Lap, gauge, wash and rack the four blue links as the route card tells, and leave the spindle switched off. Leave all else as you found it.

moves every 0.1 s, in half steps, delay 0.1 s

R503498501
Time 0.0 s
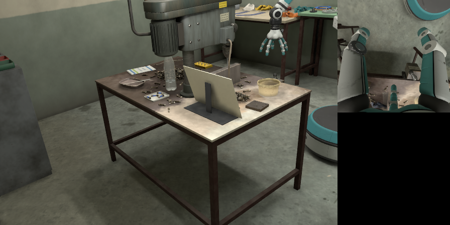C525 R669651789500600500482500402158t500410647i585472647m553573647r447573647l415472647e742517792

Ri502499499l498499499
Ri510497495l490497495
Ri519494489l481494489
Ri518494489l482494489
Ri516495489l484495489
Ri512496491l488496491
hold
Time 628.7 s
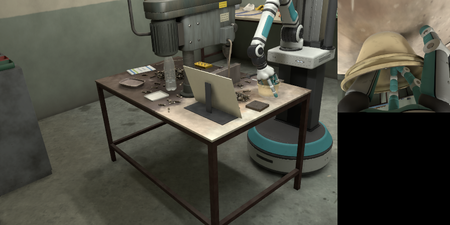C525 R633674675541591503588460524006t500489647i589471645m507510647r494509646l411471645e655545728

R497500499491500510500
R497500499491500510500
R501500502499500503500
R504500505506500492500
R504500505506500487500
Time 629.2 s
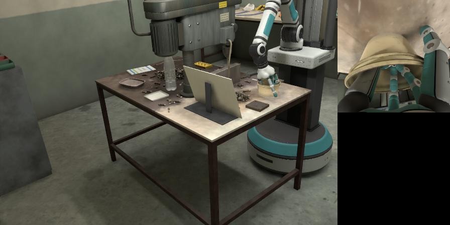C525 R632675674536593500590465525006t500489647i589471645m507510647r494509646l411471645e657544729

R504500505506500487500
R501500504501500496500
R498500501496500506500
R496500499491500511500
R497500499491500511500
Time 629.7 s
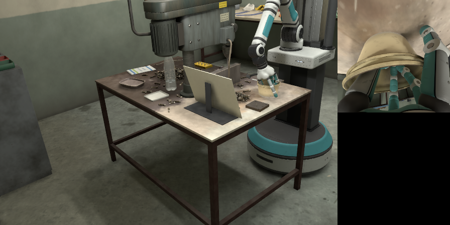C525 R633674674538593501590463525006t500489647i589471644m507510647r494509646l411471645e656545728

R501498502498500501500
R504500505505500490500
R504500505506500487500
R504500507507500489500
R501500504501500496500
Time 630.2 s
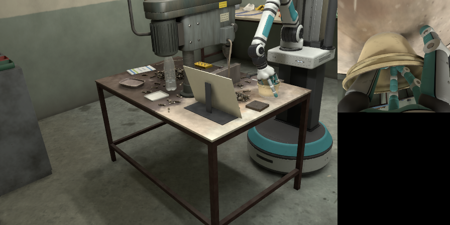C525 R633674675540592502589461524006t500489647i589471644m507510647r494509646l411471645e656545728

R498500501496500506500
R496500499491502511500
R496500499491502510500
R501500502498500501500
R504500505506500492500
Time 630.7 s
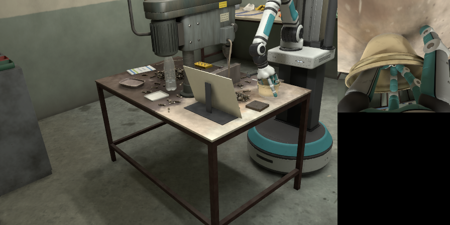C525 R632674674535594498591467525006t500489647i589471644m507510647r494509646l411471645e657543730

R504500505508500487500
R504500507506498487500
R501500504501500496500
R498500501496500506500
R496500499491500511500
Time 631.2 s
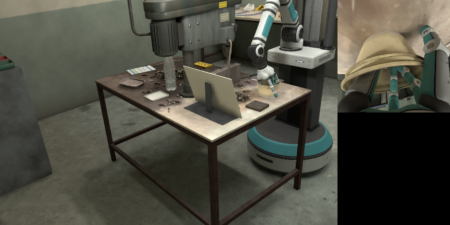C525 R633674675540591503589460524006t500489647i589471644m507510647r494509646l411471645e655545728

R497500499491500510500
R501500502498500501500
R504500505504500492500
R504500505506500487500
R504500507508500487500
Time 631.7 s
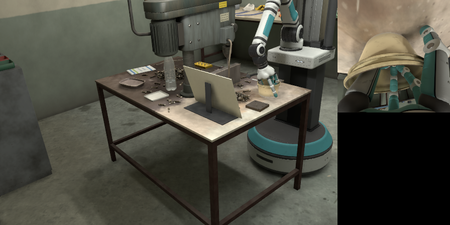C525 R633674675538592501589463525006t500489647i589471644m507510647r494509646l411471645e656544729

hold
R501502504502500495500
R501502504
hold
hold
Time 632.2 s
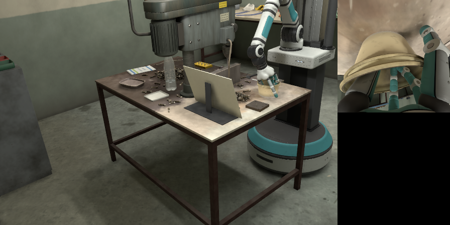C525 R633674675542591504588459524006t500489647i589471644m507510647r494509646l411471645e655546727

hold
R498502501496500501500
R497500499492502509500
R496500499491502511500
R497500499491500510500
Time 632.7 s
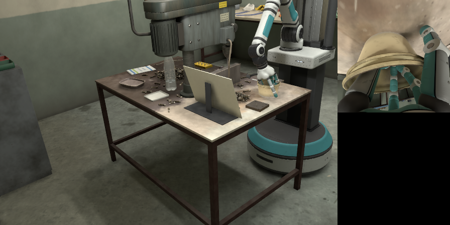C525 R633674674537593501590463524006t500489647i589471644m507510647r494509646l411471645e656545728

R501500502496500501500
R504500505504500492500
R504500507508500487500
R504500507508500487500
R501500504501500496500
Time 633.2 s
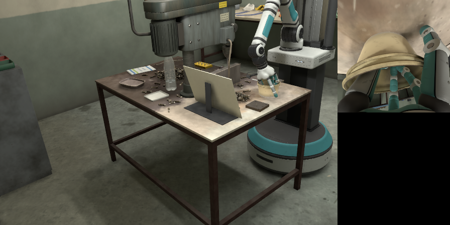C525 R633674675540592503589460524006t500489647i589471644m507510647r494509646l411471645e656545728

R498502501494500506500
R496500499491500511500
R497500499492500509500
R501500502498500501500
R504500505504500492500
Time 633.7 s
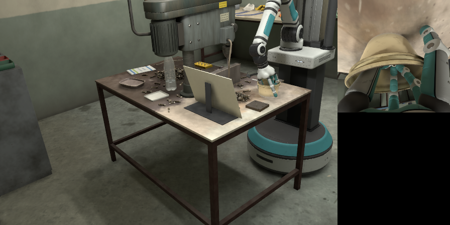C525 R632675674535594499591466525006t500489647i589471644m507510647r494509646l411471645e657544730

R504500505506500487500
R504500507506500487500
R501500504501500496500
R498502501496500506500
R496500499493500511500
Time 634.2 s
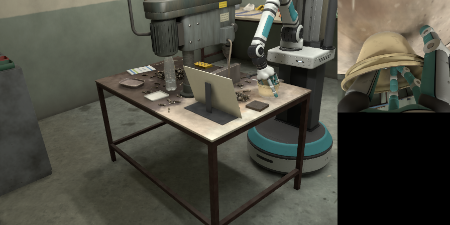C525 R633674675540592502589461524006t500489647i589471644m507510647r494509646l411471645e655545728

R497500499491500511500
hold
R500498500
R499498503498502501500
hold
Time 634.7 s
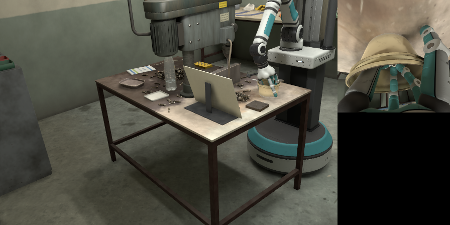C525 R632675674534594498591468526006t500489647i589471644m507510647r494509646l411471645e658543730

R501498502
hold
hold
R501500502
hold
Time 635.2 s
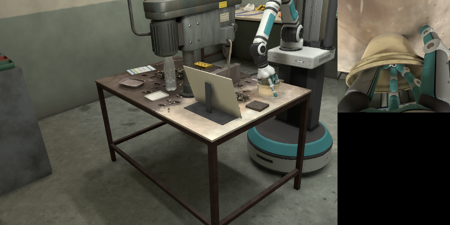C525 R632675674534594498591468525006t500489647i589471644m507510647r494509646l411471645e658543730

hold
hold
hold
R503500503504500494500
R506500504507498489500
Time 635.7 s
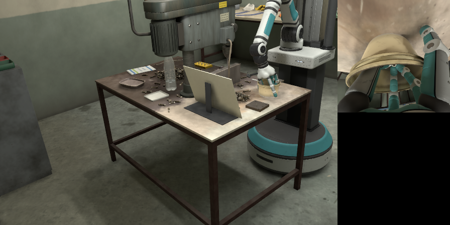C525 R632675674533594498591468525006t500489647i589471644m507510647r494509646l411471645e658543730

R503494503508498493500
R501486504507498502500
R499474503503500508500
R496458501496500514500
R491446499494500527500
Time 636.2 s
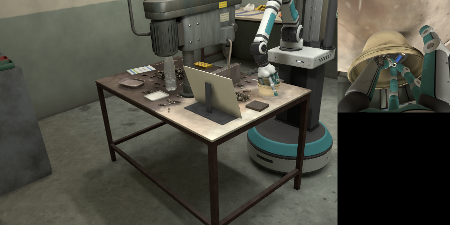C525 R633671674533594503591467524006t500489647i589471645m507510647r494509646l411471645e658543730

R487440498496500539500
R487446498497500541500
R489460498498500537500
R494480500499500522500
hold
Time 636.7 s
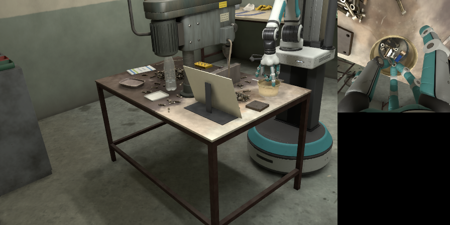C525 R629658673501600500597499525006t500489647i589471645m507510647r494509646l411471645e672534741

R498498501
R499498503500500500500
hold
R501498502
hold
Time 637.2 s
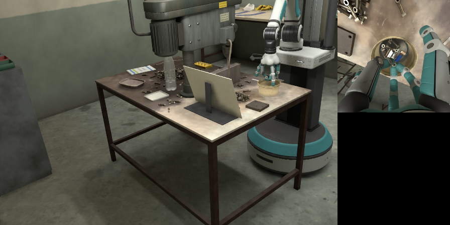C525 R628658673500600500597500525006t500489647i589471645m507510647r494509646l411471645e673534742

hold
hold
hold
hold
hold
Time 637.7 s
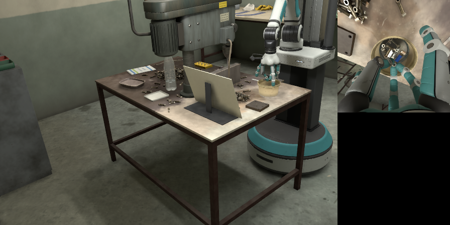C525 R628658673500600500597500525006t500489647i589471645m507510647r494509646l411471645e673534741

hold
hold
hold
hold
hold
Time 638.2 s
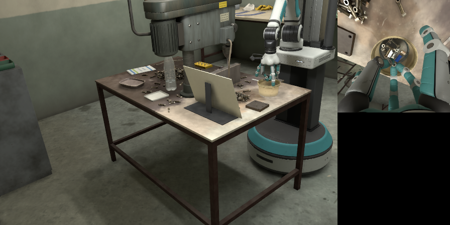C525 R628658673500600500597500525006t500489647i589471645m507510647r494509646l411471645e673534741

hold
hold
hold
hold
hold
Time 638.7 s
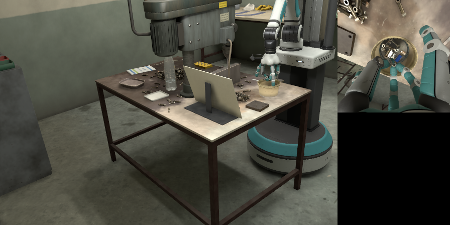C525 R628658673500600500597500525006t500489647i589471645m507510647r494509646l411471645e673534741

hold
hold
hold
hold
hold
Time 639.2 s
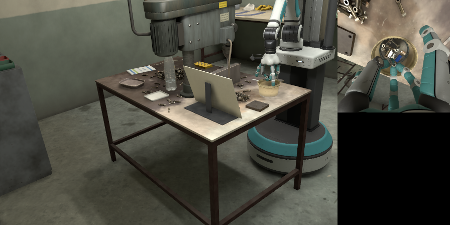C525 R628658673500600500597500525006t500489647i589471645m507510647r494509646l411471645e673534741

hold
hold
hold
hold
hold
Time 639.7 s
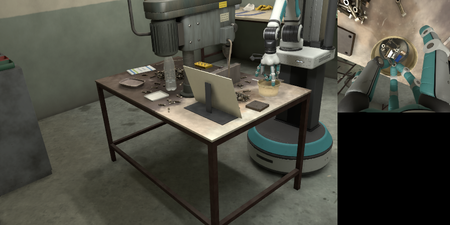C525 R628658673500600500597500525006t500489647i589471645m507510647r494509646l411471645e673534741

hold
hold
hold
hold
hold
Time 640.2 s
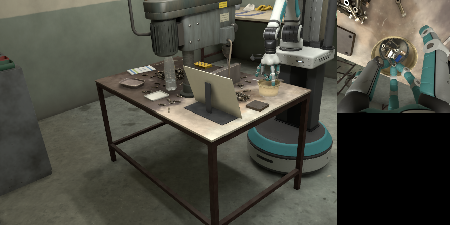C525 R628658673500600500597500525006t500489647i589471645m507510647r494509646l411471645e673534741

hold
hold
hold
hold
hold
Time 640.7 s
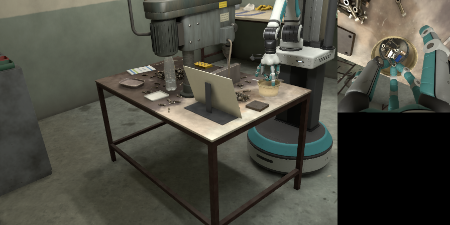C525 R628658673500600500597500525006t500489647i589471645m507510647r494509646l411471645e673534741

hold
hold
hold
hold
hold
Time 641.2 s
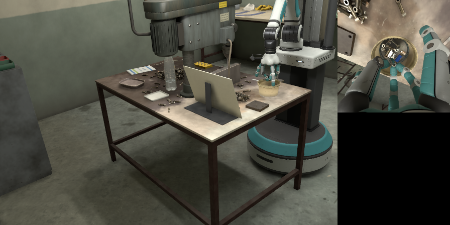C525 R628658673500600500597500525006t500489647i589471645m507510647r494509646l411471645e673534741

hold
hold
hold
hold
hold
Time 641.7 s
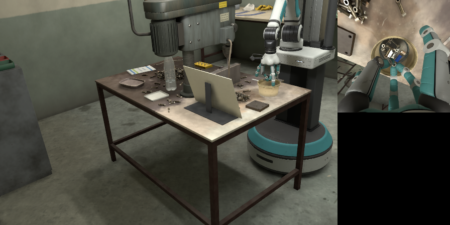C525 R628658673500600500597500525006t500489647i589471645m507510647r494509646l411471645e673534741

hold
hold
hold
hold
hold
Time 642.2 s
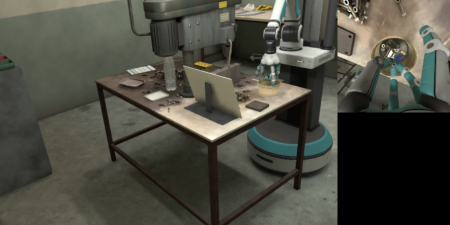C525 R628658673500600500597500525006t500489647i589471645m507510647r494509646l411471645e673534741

hold
hold
hold
hold
hold
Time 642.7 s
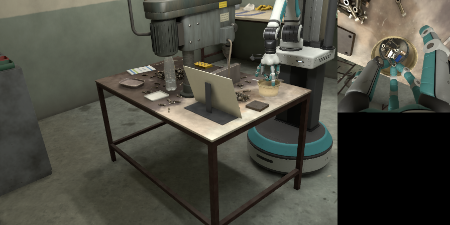C525 R628658673500600500597500525006t500489647i589471645m507510647r494509646l411471645e673534741

hold
hold
R503492514500508500500
R503484528500516500500
R503472547498528501500
